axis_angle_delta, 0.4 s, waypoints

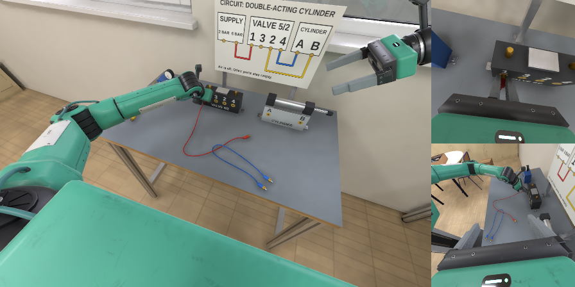R 590 -126 343, -5 82 -57, 100 4 -4, 110. L 752 290 55, 64 -3 -77, -5 -100 0, 12. Base. Camera 127 25 569, 58 20 -79, 33 -95 0

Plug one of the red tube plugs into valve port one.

right position: 0.0 0.1 0.1; rotation: 0.36 -0.93 -0.02 0.1
left rotation: -0.63 -0.34 -0.70 0.1; gripper: 2.6
base: 0.0 0.0 0.0
